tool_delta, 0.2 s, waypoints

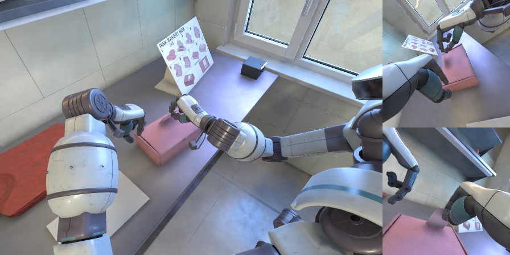R -43 578 612, -50 71 50, -35 -69 63, 0, tips 22 51 153, 25 69 154, 9 55 82. L -179 588 501, -4 100 5, -52 2 -85, 8, tips 21 -38 153, 24 -77 155, 8 -54 93. Camera 738, 3 73 68, 100 -4 0

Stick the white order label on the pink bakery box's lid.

R496480498500499501501t501502499i500497499m500501499 L504440507500498498501t500500500i500500500m500500500
